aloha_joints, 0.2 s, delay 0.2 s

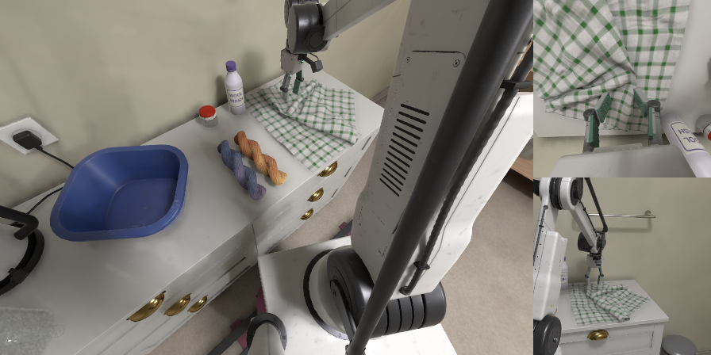R joints 3 26 127 0 90 -37, 656 -35 908, 0 0 -100, -55 83 0, 45. Torso joints 226. Camera 46 186 1386, 51 -11 -86, -21 -98 0
[0.055, 0.452, 2.208, 0.000, 1.572, -0.642, 0.35, 0.226]

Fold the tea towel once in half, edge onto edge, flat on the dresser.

[0.175, 0.592, 2.104, 0.000, 1.575, -1.284, 0.33, 0.225]
